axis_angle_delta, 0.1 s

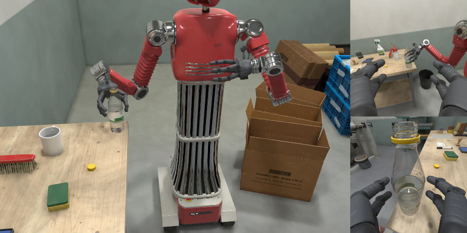R 371 -445 106, 86 31 -41, 33 -94 -1, 79, tips 18 -48 146, 18 47 147, -18 47 147, -18 -48 147. L 406 -30 286, -13 -98 -15, -98 15 -14, 103, tips 18 60 146, 18 -59 147, -18 -59 147, -18 59 147. Camera 1549 -323 790, -84 10 -53, 11 99 1

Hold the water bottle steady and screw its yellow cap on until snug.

right position: 0.3 0.0 3.4; rotation: -0.41 0.75 -0.52 0.9; gripper: 8.2; thumb: 0.0 -0.2 0.0; index: 0.0 0.2 0.0; middle: 0.0 0.2 0.0; ring: 0.0 -0.2 0.0
left position: -0.5 -3.7 -1.4; rotation: 0.30 0.48 0.82 1.8; gripper: 9.8; thumb: 0.0 -0.1 0.0; index: 0.0 0.0 0.0; middle: 0.0 0.0 0.0; ring: 0.0 0.0 0.0
